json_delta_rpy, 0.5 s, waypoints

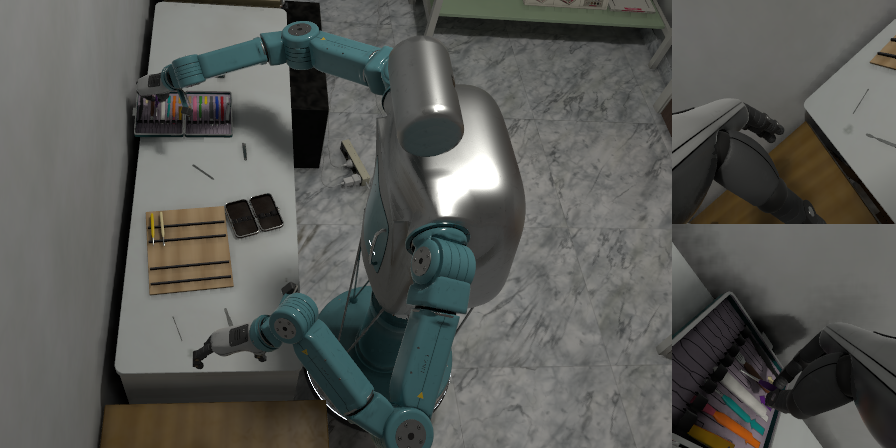R 658 -471 219, -6 -43 -90, 99 -13 0, 0, tips 15 38 125, 16 57 125, 6 44 72. L 465 322 334, 0 0 -100, -100 0 0, 96, tips 15 12 123, 21 -106 124, 4 -106 125. Base. Camera 471 874 1598, -15 -56 -82, -99 9 13

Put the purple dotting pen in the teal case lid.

{"right": {"position": {"x": -0.3, "y": 1.4, "z": -12.2}, "rotation": {"roll": -0.1, "pitch": -0.1, "yaw": 0.0}, "thumb": {"thumb_x": 0.2, "thumb_y": 3.1, "thumb_z": 0.1}, "index": {"index_x": 0.4, "index_y": -2.6, "index_z": -0.5}, "middle": {"middle_x": 0.0, "middle_y": -0.1, "middle_z": 0.6}}, "left": {"position": {"x": 0.1, "y": 0.0, "z": 0.0}}, "base": {"forward": 0.0, "left": -0.1, "turn_left": 0.0}}
